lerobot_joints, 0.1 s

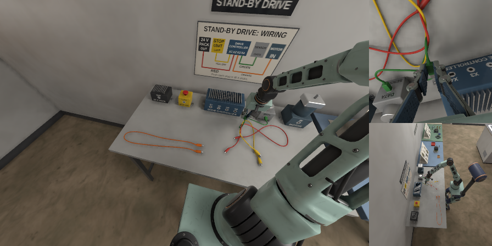R joints 40 32 38 111 -32 31 16, 554 -77 89, 27 1 -96, 0 100 1, 15. Torso joints 393. Base. Camera -8 154 642, 59 16 -79, 25 -97 0
{"j1.pos": 40.3, "j2.pos": 32.0, "j3.pos": 37.6, "j4.pos": 110.7, "j5.pos": -31.8, "j6.pos": 30.6, "j7.pos": 16.4, "grip.pos": 11, "t1.pos": 392.7, "forward.pos": 0.0, "left.pos": 0.0, "turn_left.pos": 0.0}

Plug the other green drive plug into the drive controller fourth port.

{"j1.pos": 35.2, "j2.pos": 33.4, "j3.pos": 36.1, "j4.pos": 109.4, "j5.pos": -33.5, "j6.pos": 31.5, "j7.pos": 21.0, "grip.pos": 0, "t1.pos": 393.0, "forward.pos": 0.1, "left.pos": 0.0, "turn_left.pos": 0.0}
